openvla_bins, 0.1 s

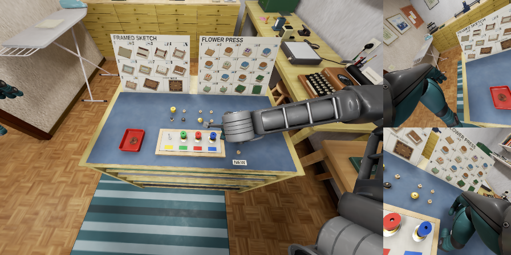R 139 12 553, 0 53 85, 33 -80 50, 22, tips 17 21 107, 17 72 108, 6 44 74, -10 40 66. L -412 -40 284, 0 53 85, 41 77 -49, 96, tips 15 12 123, 21 -106 124, 4 -106 125, -13 -107 122. Base. Head -24 58. Camera 1432, 0 -53 -85

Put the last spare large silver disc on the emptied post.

142 131 134 128 132 136 58 128 128 128 128 128 128 128 128 128 128 128 128 128 128 128 128 128 128 255 128 128 128 128 128 128 128 128 128 128 128 128 128 128 128 128 128
